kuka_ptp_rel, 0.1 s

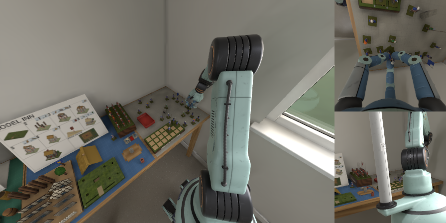R joints 49 27 99 27 45 -41, 378 -366 142, 24 6 -97, 87 -45 18, 6, tips 0 -11 146, 11 6 146, -9 5 146. Torso joints 268. Base. Head -41 46. Camera 34 157 698, 53 -46 -72, -65 -76 0

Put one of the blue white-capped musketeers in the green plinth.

PTP_REL {A1 -0.35, A2 0.11, A3 -0.34, A4 -0.71, A5 1.97, A6 -7.43}
GRIP(0.0)
